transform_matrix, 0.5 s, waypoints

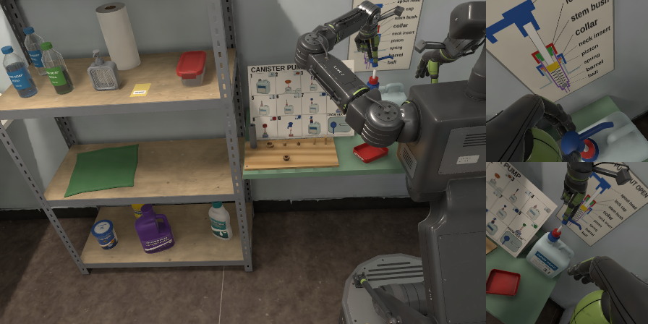R 281 2 1078, 0 0 -100, 100 0 0, 96, tips 15 -12 123, 21 106 124, 4 106 125, -13 107 122, -28 104 102. L 576 72 1029, -17 -21 -96, -98 9 15, 25, tips 15 -26 124, 24 -66 125, 6 -67 126, -10 -42 56, -22 -41 51. Base. Camera -793 560 1742, 76 3 -65, -4 -100 -9
right matrix: -0.001 1.000 -0.002 0.281 1.000 0.001 0.004 0.002 0.004 -0.002 -1.000 1.078; gripper: 0.096; thumb: 0.015 -0.012 0.123; index: 0.021 0.106 0.124; middle: 0.004 0.106 0.125; ring: -0.013 0.107 0.122; little: -0.028 0.104 0.102
left matrix: -0.057 -0.984 -0.166 0.576 -0.973 0.092 -0.213 0.072 0.225 0.149 -0.963 1.029; gripper: 0.025; thumb: 0.015 -0.026 0.124; index: 0.024 -0.066 0.125; middle: 0.006 -0.067 0.126; ring: -0.010 -0.042 0.056; little: -0.022 -0.041 0.051
base: 0.000 0.000 0.000

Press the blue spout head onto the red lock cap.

right matrix: 0.000 1.000 -0.002 0.281 1.000 0.000 0.004 0.002 0.004 -0.002 -1.000 1.078
left matrix: -0.060 -0.986 -0.154 0.577 -0.979 0.088 -0.183 0.072 0.194 0.140 -0.971 1.025; gripper: 0.010; thumb: 0.016 -0.045 0.119; index: 0.023 -0.057 0.123; middle: 0.006 -0.057 0.122; little: -0.021 -0.041 0.052
